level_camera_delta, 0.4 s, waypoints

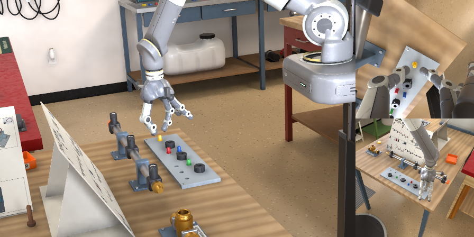R -111 674 1922, 0 100 0, 72 0 70, 23, tips 0 -24 176, 30 125 157, 0 22 178, -30 123 159. Base. Camera 735, -2 32 95, 100 7 0

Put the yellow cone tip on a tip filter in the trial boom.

R499524501t500500500i500500500m500500499r500503498 B500500500
